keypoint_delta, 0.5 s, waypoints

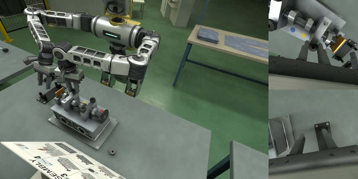R -452 558 592, -18 91 -38, -90 0 44, 49. L -252 496 505, 0 100 1, -98 -1 20, 24. Base. Camera 681, 6 68 73, 100 -9 0

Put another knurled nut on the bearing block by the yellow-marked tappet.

R500500500 L500502500535500525464500475 B500500500
